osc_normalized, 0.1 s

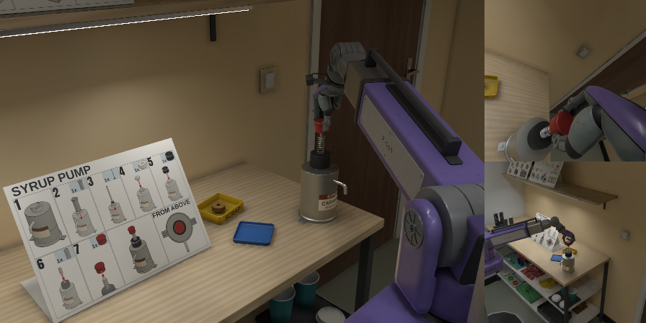R 599 -363 275, 0 0 -100, 83 -55 0, 30, tips 15 21 122, 24 66 123, 6 65 122, -8 29 64, -17 31 56. Base. Camera -157 642 697, 67 -63 -39, -69 -73 -1

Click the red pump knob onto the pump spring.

[0.000, 0.000, -0.024, 0.000, 0.000, 0.000, 0.69, 0.000, 0.019, -0.012, -0.006, -0.013, -0.006, 0.000, -0.013, -0.006, 0.000, 0.000, 0.000, 0.000, 0.000, 0.000, 0.000, 0.000, 0.000]
